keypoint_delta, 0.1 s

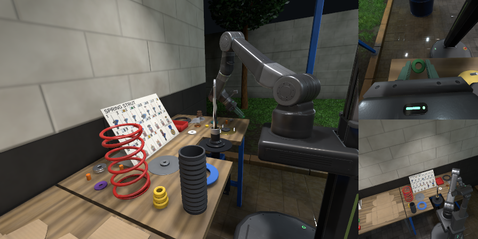R 409 355 1136, 65 71 -29, -41 0 -91, 38. Base. Camera 418, -2 30 95, 100 8 0

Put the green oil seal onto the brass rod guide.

R484455465499499518515499521 B500500500
